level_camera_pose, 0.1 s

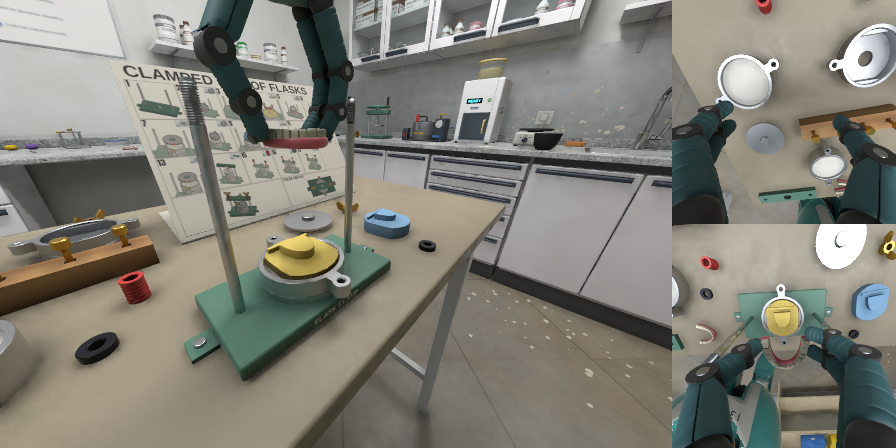R -41 -1 220, 0 100 0, 70 0 71, 46, tips 0 -32 145, 12 30 146, -12 32 147. L -475 51 178, 0 100 0, 85 0 53, 110, tips 0 65 145, 12 -63 147, -12 -63 147. Base. Head -32 24. Camera 176, 0 41 91, 100 0 0
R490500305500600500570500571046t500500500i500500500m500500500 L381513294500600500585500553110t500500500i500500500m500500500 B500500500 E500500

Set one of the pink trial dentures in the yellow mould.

R490502305500600500570500571032t500508498i500495499m500492499 L381513294500600500585500553111
